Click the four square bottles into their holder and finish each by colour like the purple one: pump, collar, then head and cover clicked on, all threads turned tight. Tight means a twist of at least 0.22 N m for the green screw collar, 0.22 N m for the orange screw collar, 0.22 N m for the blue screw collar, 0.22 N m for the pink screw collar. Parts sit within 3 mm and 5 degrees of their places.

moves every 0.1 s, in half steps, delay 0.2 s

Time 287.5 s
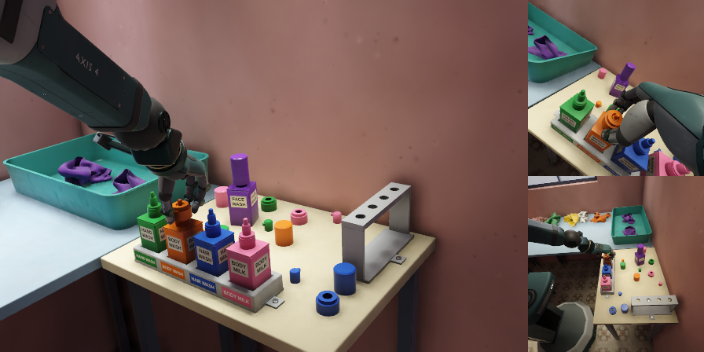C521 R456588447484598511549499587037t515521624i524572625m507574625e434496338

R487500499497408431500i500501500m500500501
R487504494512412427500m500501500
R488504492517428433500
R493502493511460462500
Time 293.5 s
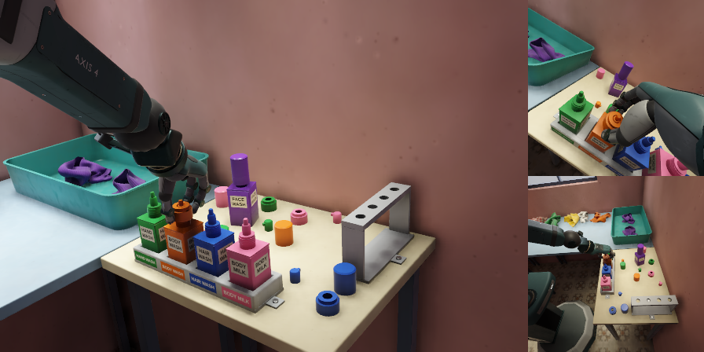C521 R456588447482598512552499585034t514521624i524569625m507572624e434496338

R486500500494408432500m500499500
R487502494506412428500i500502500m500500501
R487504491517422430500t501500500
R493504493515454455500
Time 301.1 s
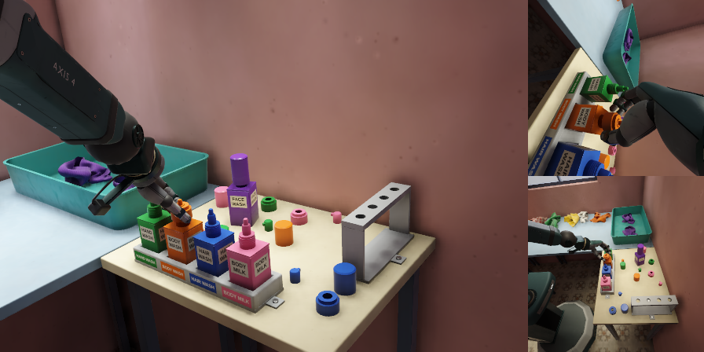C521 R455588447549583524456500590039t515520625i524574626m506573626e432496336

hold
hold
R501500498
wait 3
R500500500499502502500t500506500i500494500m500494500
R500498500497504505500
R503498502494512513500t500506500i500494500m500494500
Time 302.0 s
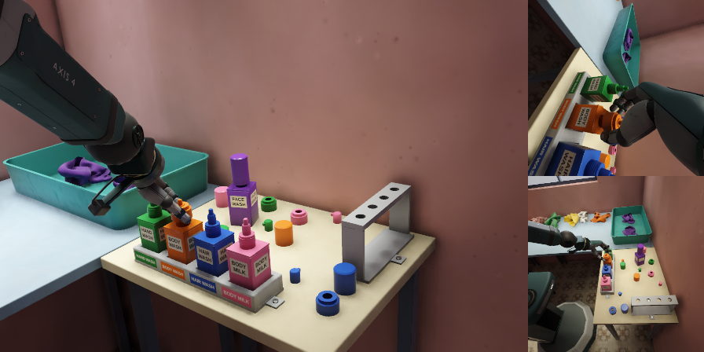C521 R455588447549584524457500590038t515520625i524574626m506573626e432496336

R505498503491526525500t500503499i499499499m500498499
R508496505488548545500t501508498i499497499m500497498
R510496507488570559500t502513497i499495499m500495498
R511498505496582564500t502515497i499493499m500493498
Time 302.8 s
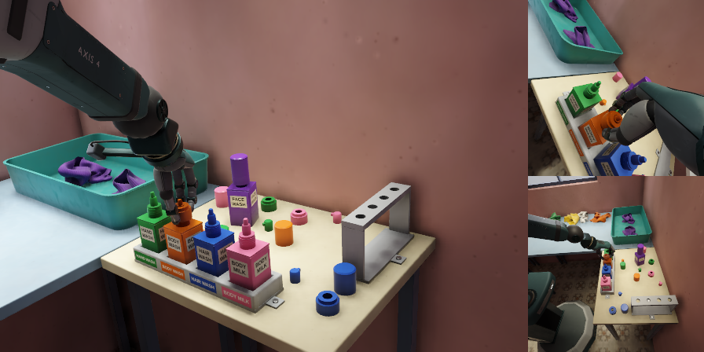C521 R456588448494600503532499595029t514524624i524569626m506569625e434497341

R508506488545570553500
R504504491532542532500
R500502496511516512500
hold
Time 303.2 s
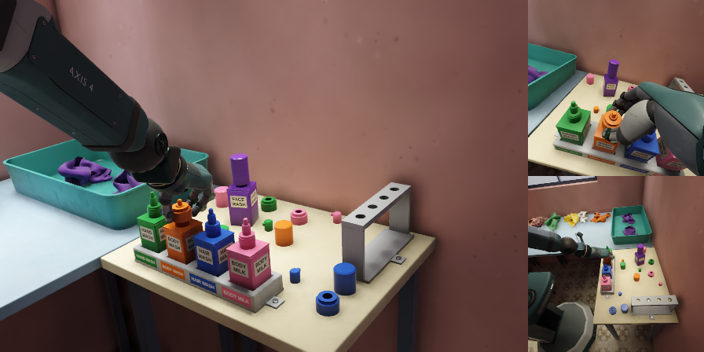C521 R456589447467586540577500563030t514524625i524569625m506568625e433496336

R499500502500500500500
Rt502511498i499495499m500496499
R499500502497496498500t501504500i500498500m500498500
R498500503491488492500t500499500i500501500m500501500
R495498508474462471500t500497500i500503500m500503500
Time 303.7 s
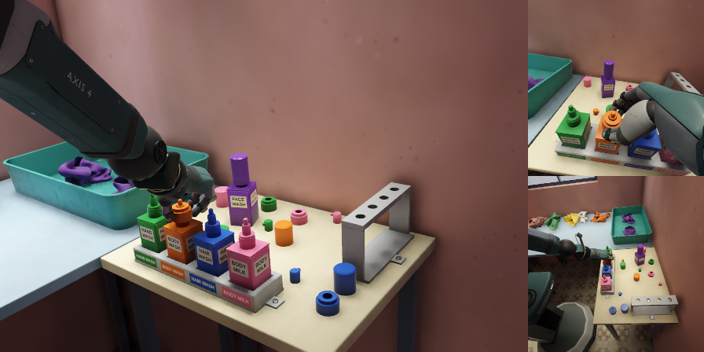C521 R457588447467584543579500561030t514524625i524569625m506568625e433495335

R492496512458432451500t500496500i500505500m500505500
R491496511460416441500
R488496507471410438500m500501500
R487498501485408435500m500500501
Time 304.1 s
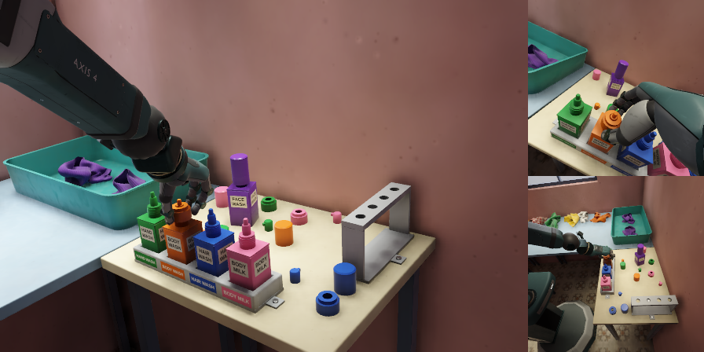C521 R456589447477596518559499581036t514520625i524572626m506572625e434496339

R487500499494408432500t501500499
R487504494507412426500t501501499m500501500
R488504492517422430500
R492502495513454454500
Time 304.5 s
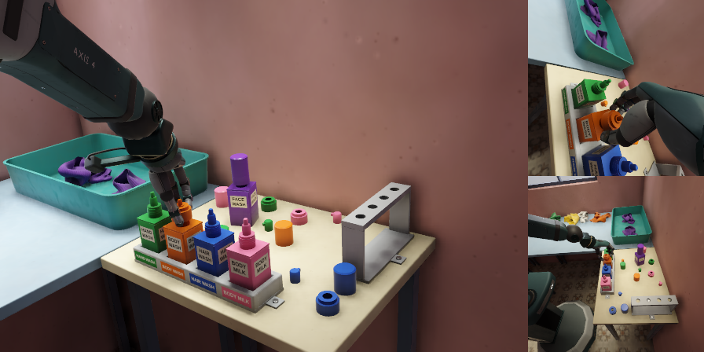C521 R456588447522597502493499600040t514519625i524574626m506573626e433496341

R497500498505484484500
hold
R500500500
Rt500504500i499493499m500495500
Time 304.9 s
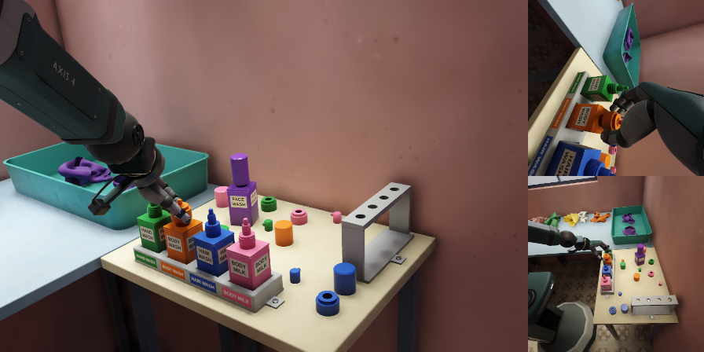C521 R455588447549584524456500590039t515520624i524574626m506574625e432496336

R500500500499502502500
R500500500497504505500
R503500502494512513500t500499500i500501500m500495500
R504498505491526525500t500502500i500499500m500499500
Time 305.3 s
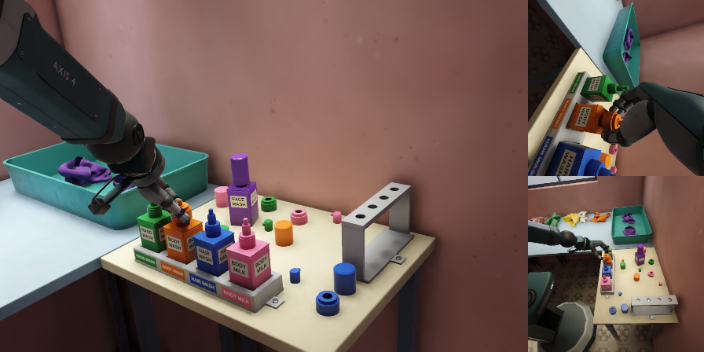C521 R455588447549584523457500590033t515522624i524570625m506571625e432496336

R506498506490548546500t501508499i500497499m500498499
R510498507490570560500t501513498i499495499m500497499
R512498503496582564500t502509499m500497499
R512498500505586563500m500495499
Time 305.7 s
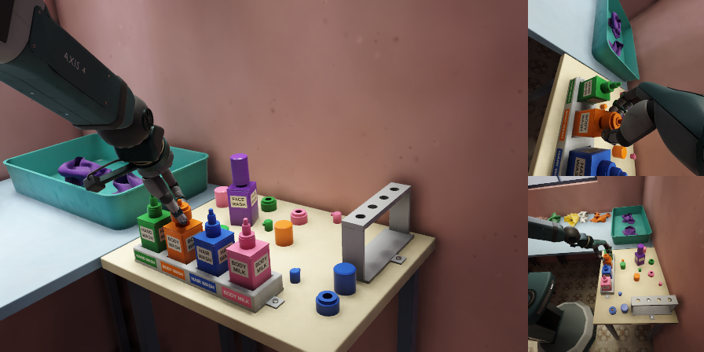C521 R455588447534594509477499597032t514522624i524569625m506569625e433496339

R510500495516586560500t502508498i500494499
R510502492527586558500t502509498
R508504491540582557500t502510498
R508506488545570553500t503512498i499494499m500495499
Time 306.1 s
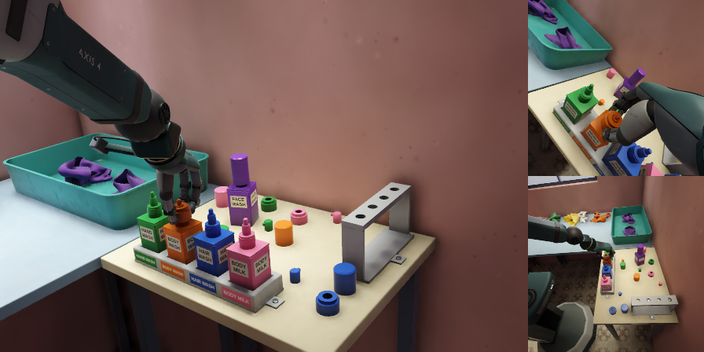C521 R456588448489599505540499592030t514524624i524569625m506569625e434496341

R504504491532542532500
R502502497511514512500t503512497i498493498
hold
R500500500500500500500
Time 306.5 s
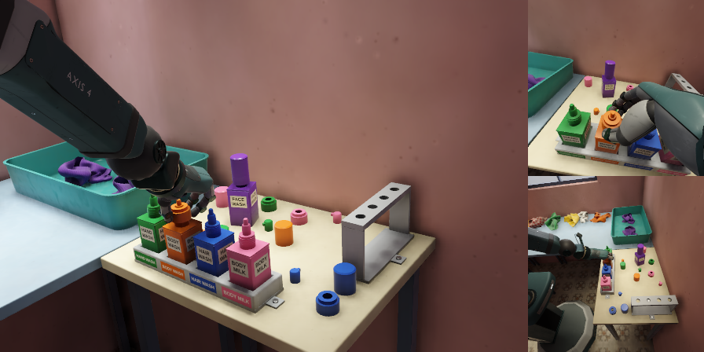C521 R456589447467584543579500561030t514524624i524569626m506568625e433495335

Rt502509498i499495499m500496499
R499500502497498498500t501503500i500498500m500499500
R497500505491488492500t500499500i500501500m500501500
R495498508474462471500t500497500i500503500m500503500
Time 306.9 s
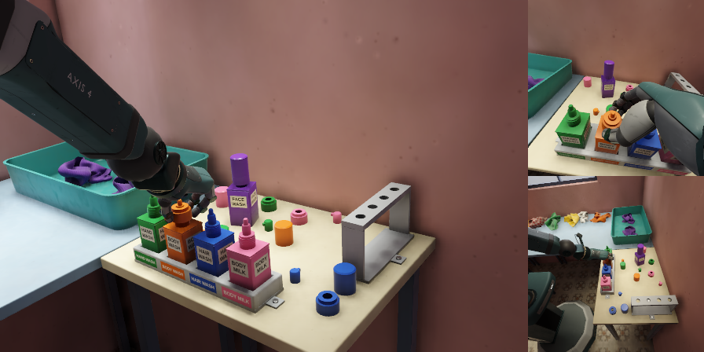C521 R457589447467584543579500561030t514523624i524569625m506568625e433495335

R492496512458432451500t500497500i500504500m500504500
R491496511460416441500
R488496507471410438500t500499500i500503500
R487498501483408434500i500501500
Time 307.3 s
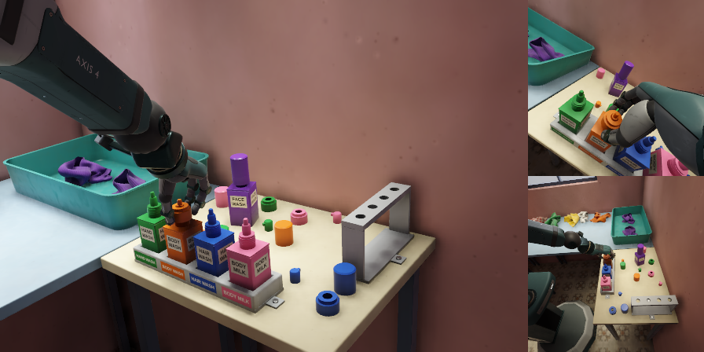C521 R456589448482598512552499586037t515520624i524572626m506572625e434496339

R487500499494408432500m500501501
R487504494509412427500
R488504492518422428500
R492502495512454455500
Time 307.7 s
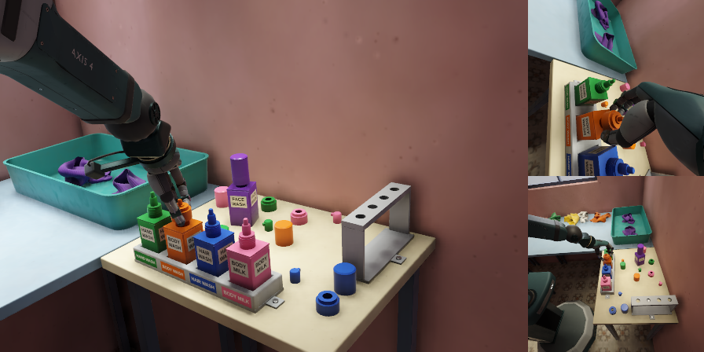C521 R456589447528596506484499599039t515520624i524574626m506573625e433496341

R496500500504484483500
hold
hold
R501500498499502502500t500505500i500494499m500494499
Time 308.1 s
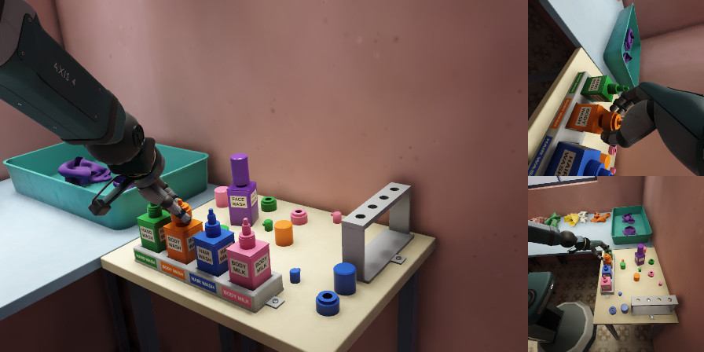C521 R455589447549584524456500590039t515520624i524574626m506574626e432496336

R502500501498506506500
R503498502495514516500i500494500m500495500
R503498502490526527500t501501500i499500500m501500500
R507498504488548545500t501506499i499499500m500498500
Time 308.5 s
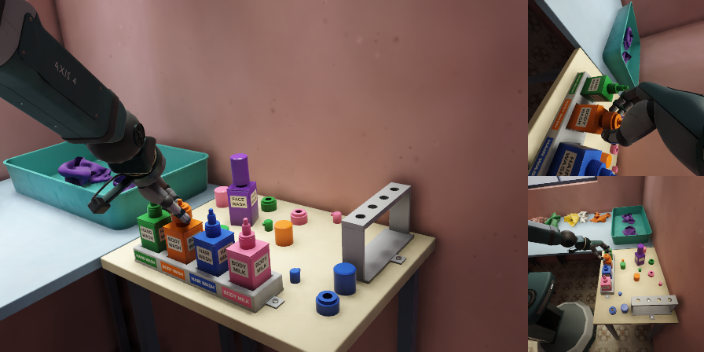C521 R455589447547585522459500591032t515522624i524569625m506570625e432496337

R510498507488570559500t501511498i499497499m500496499
R511498505496582564500t502513497i500495499m499494498
R512498500508586562500
R510500495516586560500t502512498i499493499m500492498
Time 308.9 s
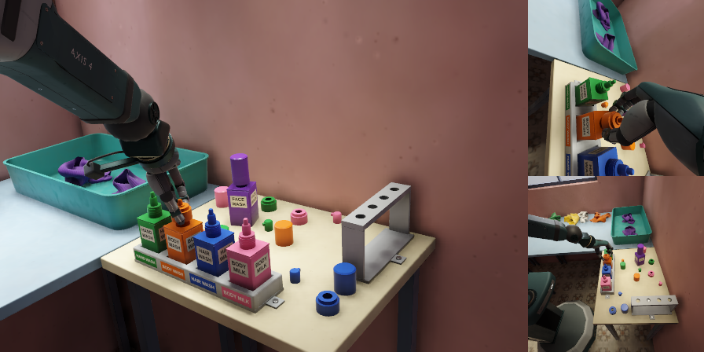C521 R456589448517599500500500600031t514524624i524569625m507570626e433496341

R512502493526584560500t502511498i499494499m500493498
R508504491540582557500t502512497
R506506487546572554500
R504504491532542532500
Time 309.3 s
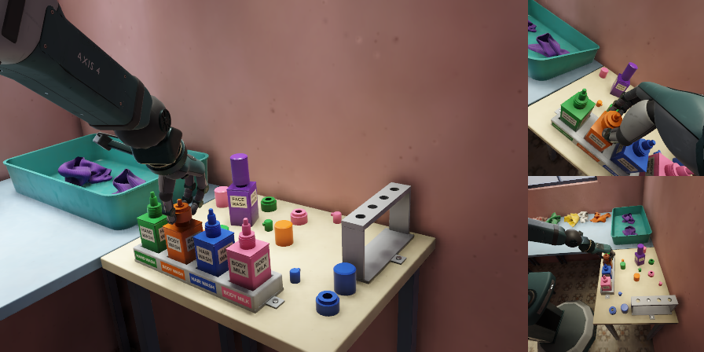C521 R456589448476595519560499580029t514524624i524568626m506569625e434496339

R502502497511514512500i499494498
R500502500
hold
Rt502510498i499496499m500495499
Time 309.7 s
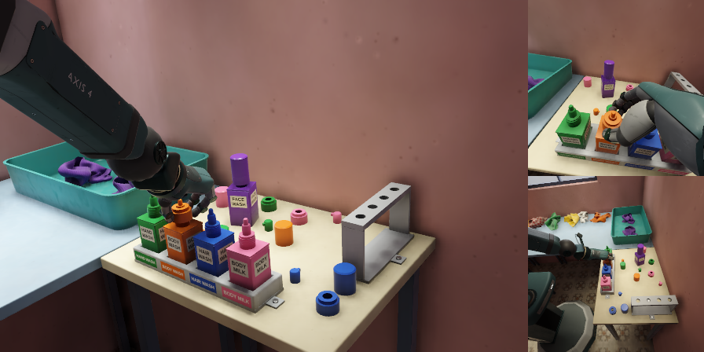C521 R456589447466584543579500561030t514524624i524568626m506569624e433496335

R499500502497496498500t501503500i500499500m500498500
R498500503489488491500t500499500i500501500m500501500
R495498508474462471500t500497500i500503500m500503500
R492496512458432451500t499497500i500503500m500504500
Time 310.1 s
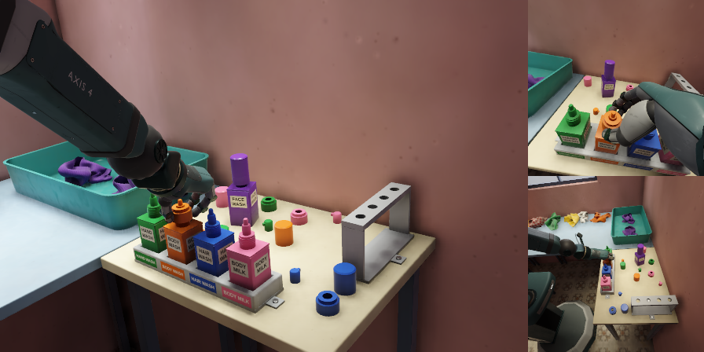C521 R457589447467585541578500563031t514523624i524569626m506569624e433496335

R491496511460416441500
R488496507471410438500t500499500i500503500m500501500
R486498503485408435500
R486500500496408433500t501500500m500501501
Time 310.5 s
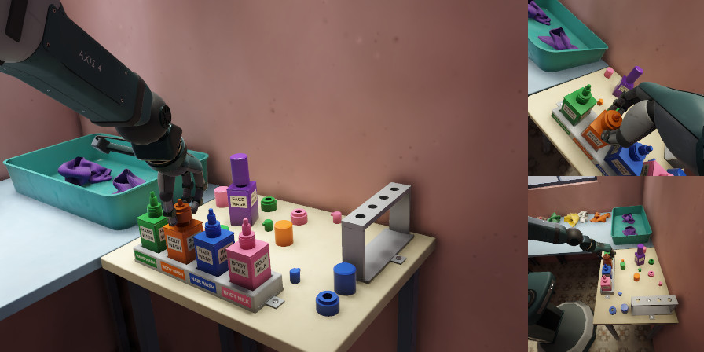C521 R456589447492600504536499593037t514520624i524572626m506573624e434496340

R487504494509412427500
R489504491517422430500
R493502493512454455500
R496502500505484484500
